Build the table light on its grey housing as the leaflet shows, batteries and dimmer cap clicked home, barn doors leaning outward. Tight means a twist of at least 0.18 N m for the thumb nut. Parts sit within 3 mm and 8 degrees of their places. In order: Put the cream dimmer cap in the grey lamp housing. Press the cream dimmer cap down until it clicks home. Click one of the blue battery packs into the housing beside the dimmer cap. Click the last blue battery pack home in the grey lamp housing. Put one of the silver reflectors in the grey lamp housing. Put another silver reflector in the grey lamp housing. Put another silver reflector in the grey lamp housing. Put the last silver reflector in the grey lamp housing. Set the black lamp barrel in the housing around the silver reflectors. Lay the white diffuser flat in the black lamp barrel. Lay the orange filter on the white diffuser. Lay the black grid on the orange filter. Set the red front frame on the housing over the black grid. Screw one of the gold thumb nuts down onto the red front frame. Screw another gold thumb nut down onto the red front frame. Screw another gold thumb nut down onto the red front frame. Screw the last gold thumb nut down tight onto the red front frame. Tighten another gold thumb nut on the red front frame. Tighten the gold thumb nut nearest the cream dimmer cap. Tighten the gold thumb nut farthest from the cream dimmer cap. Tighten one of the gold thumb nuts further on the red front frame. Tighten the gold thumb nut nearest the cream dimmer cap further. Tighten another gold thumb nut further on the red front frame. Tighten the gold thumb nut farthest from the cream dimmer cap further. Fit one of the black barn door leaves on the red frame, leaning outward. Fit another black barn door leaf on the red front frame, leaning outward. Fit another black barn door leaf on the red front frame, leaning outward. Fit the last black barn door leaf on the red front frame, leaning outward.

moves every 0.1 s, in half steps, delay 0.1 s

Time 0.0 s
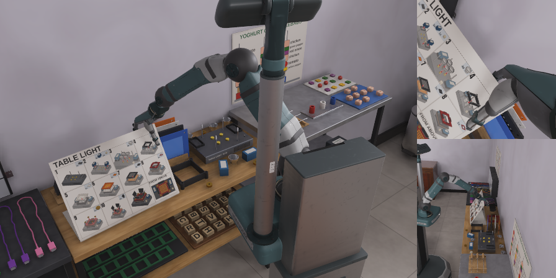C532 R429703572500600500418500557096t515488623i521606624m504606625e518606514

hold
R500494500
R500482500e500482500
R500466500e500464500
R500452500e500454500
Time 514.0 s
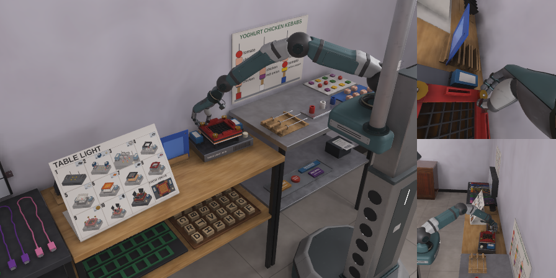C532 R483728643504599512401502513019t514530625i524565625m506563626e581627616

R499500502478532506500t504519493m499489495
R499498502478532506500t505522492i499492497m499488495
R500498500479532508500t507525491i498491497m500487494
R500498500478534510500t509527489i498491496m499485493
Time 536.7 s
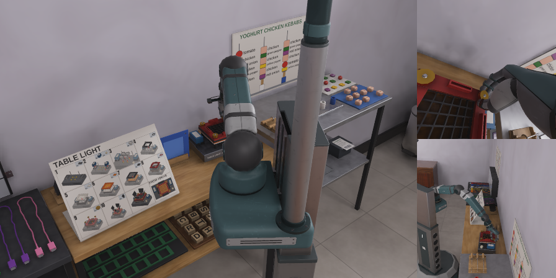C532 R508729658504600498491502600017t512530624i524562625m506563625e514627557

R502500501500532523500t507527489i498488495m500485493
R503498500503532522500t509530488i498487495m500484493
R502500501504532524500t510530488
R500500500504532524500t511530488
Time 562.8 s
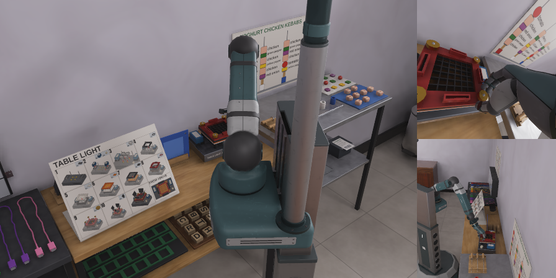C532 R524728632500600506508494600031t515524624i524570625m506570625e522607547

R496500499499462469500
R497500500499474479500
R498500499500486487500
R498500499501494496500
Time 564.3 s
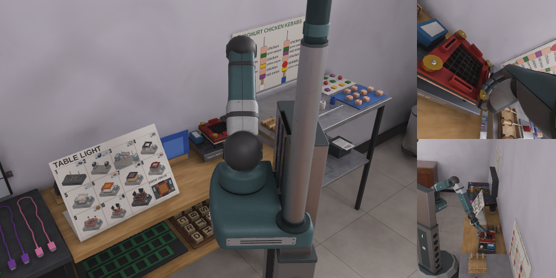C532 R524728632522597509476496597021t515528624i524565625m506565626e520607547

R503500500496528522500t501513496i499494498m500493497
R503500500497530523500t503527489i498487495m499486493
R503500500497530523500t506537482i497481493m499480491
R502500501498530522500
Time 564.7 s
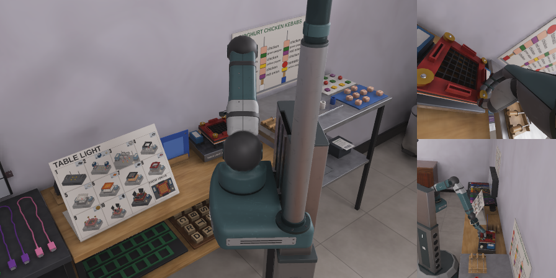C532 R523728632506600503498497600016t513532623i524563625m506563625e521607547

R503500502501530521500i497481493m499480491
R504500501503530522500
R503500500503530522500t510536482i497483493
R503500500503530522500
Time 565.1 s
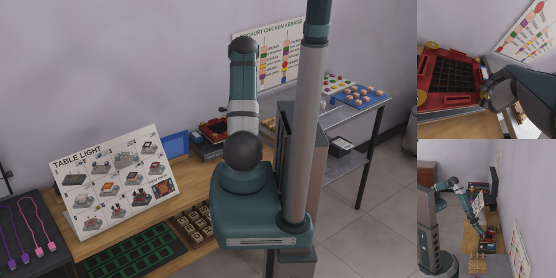C532 R523728632493600504517498598014t510532623i525561625m507563625e522607547

R503502500506528522500t514535482
R503502500507526521500
R503502500505518514500
Rt517535483i496483493m498479490
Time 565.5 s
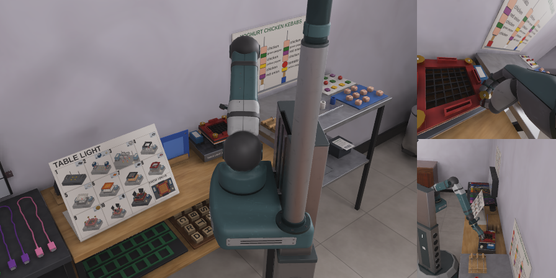C532 R523728632479597510537499593013t508533622i525561625m507564625e523607547

hold
hold
Rt517535483i496481492m504484493
R496500505502500501500i495479491m504490496
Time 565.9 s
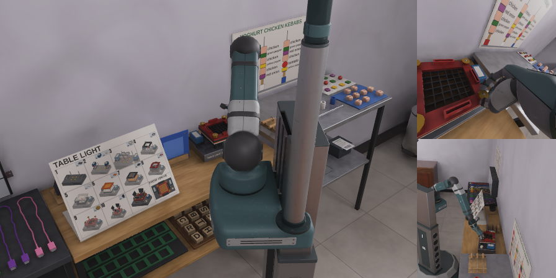C532 R524728631477597511540499592010t510534623i525563625m501556622e523607547

hold
hold
R497500500500500500500
hold
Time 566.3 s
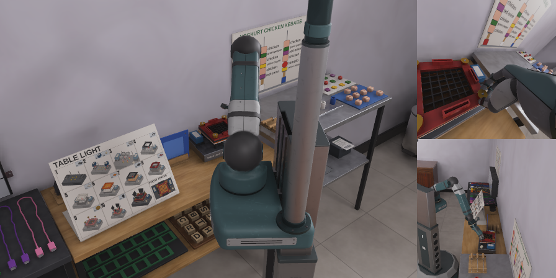C532 R524728631476597511541499591011t512534623i523565625m504557623e523607547

Rt514534482i497476490
hold
Rt512529486i497479492m501491495
R495500504t505513496i497491497m501496498
Rt499499500i499501500m500501500
R496500502t500497500i499503500m499503500
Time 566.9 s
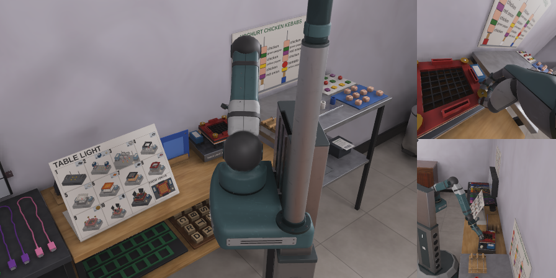C532 R525728631476597511541499591013t512533623i525565626m504558623e523607547

Rt500496500i499505500m499504500
Rt502491500i499507499m500510501
Rt503491501i499505500m502511502
Rt502495501i499500500m502511502
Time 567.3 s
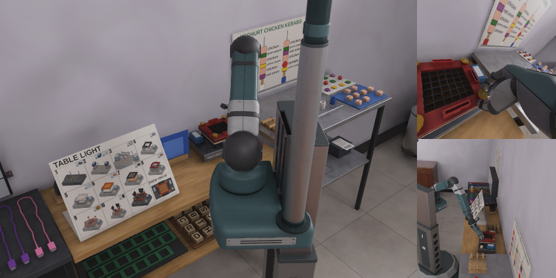C532 R524728631476596511541499591026t513527623i524571625m504565624e523607547

R500500500i500498500m502504501
R498500503501494496500m501500500
R494498505500486490500t501500500m501498500
R492498504499474479500
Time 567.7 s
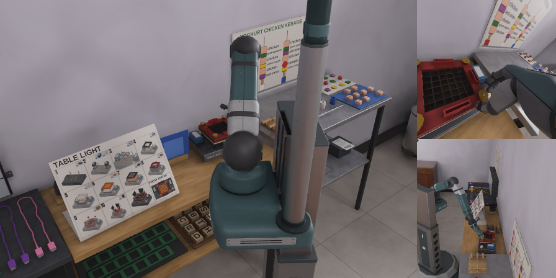C532 R524729632479597510537498593032t514524624i524570625m506571625e523607547

R493498502499462469500
R494498501498454463500
R494498501499450459500
R496498499499450459500
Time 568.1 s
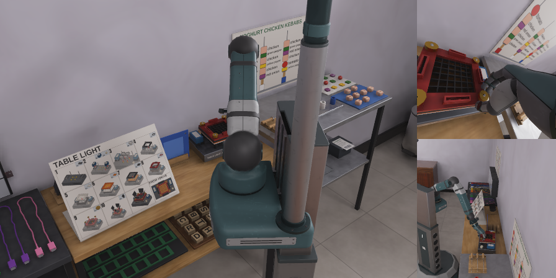C532 R523728632498600507510494599031t515524624i524570625m506570625e522607547

R494500498499452462500
R496500499499464472500
R496500499499476482500
R498500499500488490500
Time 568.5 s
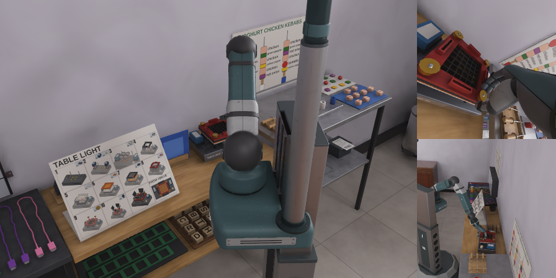C532 R523728632521597509477496597031t515523624i524570625m506570625e520607547

hold
R500500500498498499500
hold
R500500500500500500500
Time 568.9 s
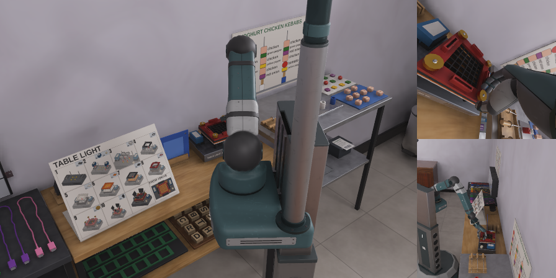C532 R523728632523597510474497596031t515523624i524570625m506570625e520607547

hold
hold
Rt500504500i500496500m500495500
R500500500499500502500
Ri500496500m500495500
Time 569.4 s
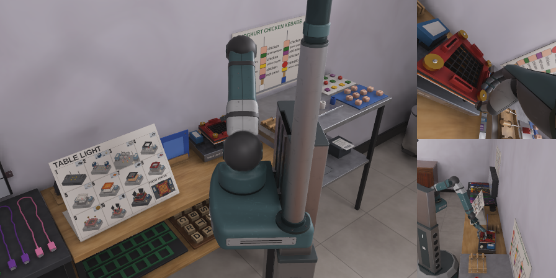C532 R523728632523597510474496597030t515524624i524569625m506569625e520607547

R501500498499502502500t500503500i500496500m500495500
R501500498498512509500t500503500i500496500m500495500
R502500501496522518500t500503500i500496500m500500499
R503500500494526521500t500501500i500501500m500500499
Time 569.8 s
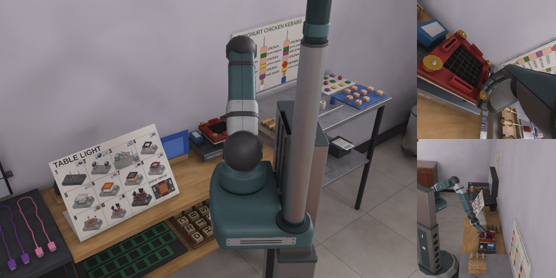C532 R523728632521598508478497597021t515528624i524564625m507564626e520607547

R503500500496528522500t501510497i499496498m500492497
R503500500498528522500t502521493i498490497m499486495
R503500500498528522500t502521493i498489497
R503500500500528520500t503522492i498490497m499486495
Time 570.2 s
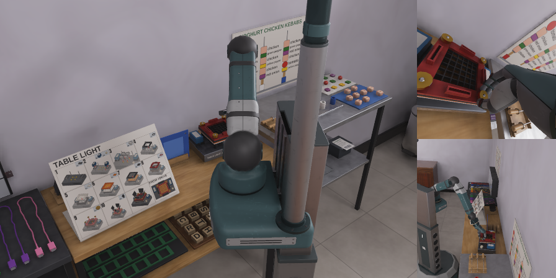C532 R523728632506600503498498600017t515531624i524562625m507564625e521607547

R503500500501528521500t505525490i498489496m499485494
R503500500503530522500t506528488i498488495m499484493
R503500500504530521500t508529488i498487495m500483492
R503500500504528521500
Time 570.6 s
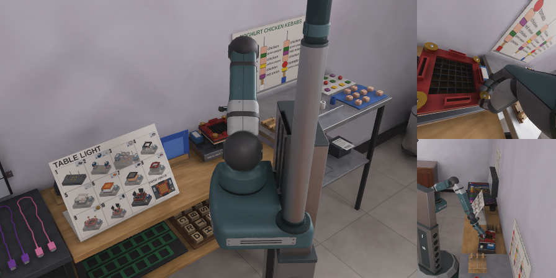C532 R523728632489599504522498598015t510532623i524561624m505564625e522607547

R503502500506528522500
R503502500507526521500
R500502500506524518500t513529488m498482492
R497502500506516512500
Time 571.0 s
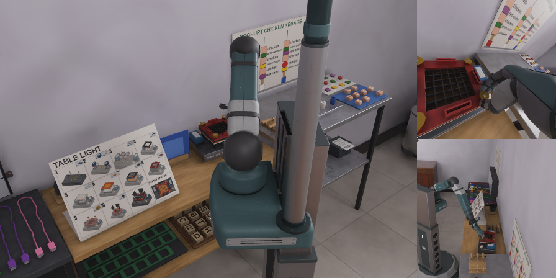C532 R523728632478597510538499592015t508532623i525561624m508564625e523607547

R497502500502508507500
Rt516529487
hold
hold
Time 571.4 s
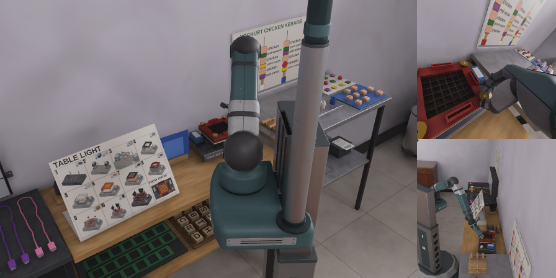C532 R523728632473595514545500589015t508532622i524561624m507564625e523607547

R499500502t518529487i497487495m498481491
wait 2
Rt519529487
Rt512518494i498492497m498488495
Rt502503499i500499499m500498499
Rt500498500i500502500m500502500
Rt501497500i500504500m501503500
Rt503494501i500507501m500505500
